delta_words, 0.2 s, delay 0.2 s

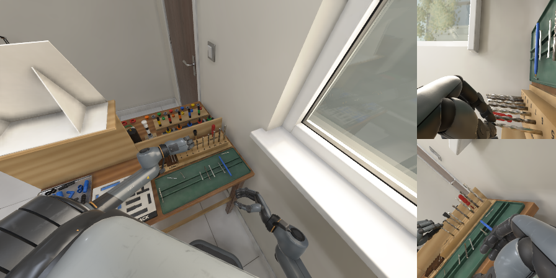R 126 608 209, -95 18 26, 29 16 94, 30, tips 17 23 123, 26 70 125, 6 70 124, -15 70 121. L -93 551 472, 38 47 80, -87 47 13, 0, tips 17 -39 124, 24 -54 125, 6 -45 63, -14 -43 56. Base. Head 20 48. Camera 665, 0 74 67, 100 0 0

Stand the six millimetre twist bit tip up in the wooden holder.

R right 0 open 1t500500500i500500500m500500500r500500500 L left 2 down 10 away 2 tipnear 1 tipright 1t503492497i500507497m500501501r500500500 B500500500
